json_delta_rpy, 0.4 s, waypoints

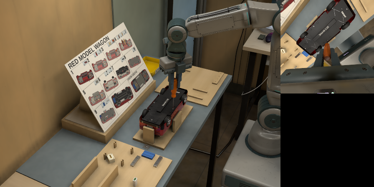R 411 137 215, 1 -1 -100, -60 -80 0, 17. Camera -48 1219 983, 40 -72 -57, -88 -48 -2

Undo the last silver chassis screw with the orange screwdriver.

{"arm": {"position": {"x": -0.1, "y": -0.7, "z": -2.2}, "rotation": {"roll": -0.1, "pitch": 0.6, "yaw": 56.7}, "grip": 0.00}}
